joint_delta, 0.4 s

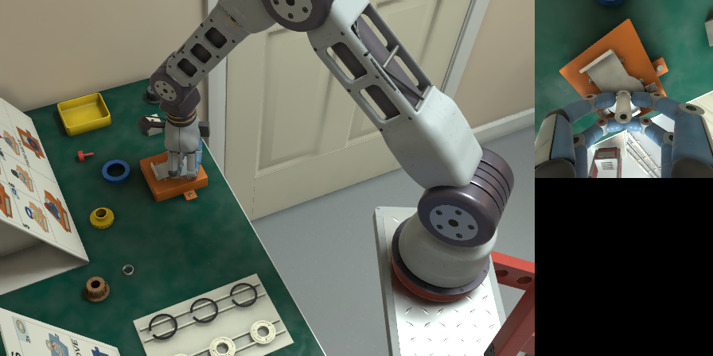R joints 29 43 104 -2 35 68, 759 -265 32, -6 0 -100, -8 -100 0, 18, tips 18 -17 130, 18 17 130, -18 7 130, -18 -7 130. Torso joints 400. Camera 659 692 1165, -5 -64 -77, -100 0 6

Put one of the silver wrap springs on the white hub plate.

R500494500500507500513t500493500i500508500m500509500r500491500
